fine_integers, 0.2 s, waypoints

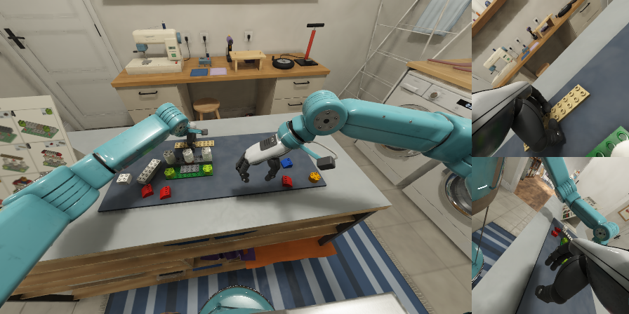R 411 -98 961, 0 0 -100, 18 98 0, 43, tips 15 18 124, 24 75 125, 6 75 125. L 666 105 871, 0 0 -100, -100 3 0, 7, tips 17 -31 107, 18 -62 107, 6 -44 70. Base. Head -7 47. Camera 165 -10 1317, 68 -8 -73, -12 -99 0
41145,-9847,96118,-2784,-31275,-28,4250,1500,1783,12382,2368,7539,12499,623,7527,12485,66573,10510,87102,-21872,22550,3,722,1703,-3062,10654,1784,-6217,10743,649,-4351,6958,0,0,0,-1198,8217

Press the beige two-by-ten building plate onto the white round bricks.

41168,-9846,96106,-2784,-31272,-26,4271,1508,1769,12383,2364,7547,12496,618,7607,12492,66609,10535,87028,-21875,22545,8,0,1853,-3912,10254,1896,-5410,10370,649,-4351,6660,3,2,0,-1173,8219
